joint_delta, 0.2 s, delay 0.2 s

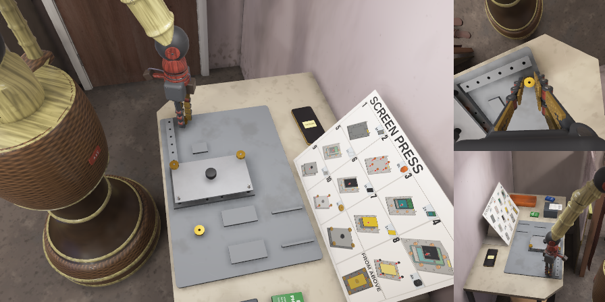R joints -21 11 39 107 0 22 16, 442 162 30, 0 0 -100, -8 100 0, 23. Torso joints 231. Base. Camera 716 -440 779, -12 56 -82, 97 24 2

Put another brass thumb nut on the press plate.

R510456474520499551456490 B500500500
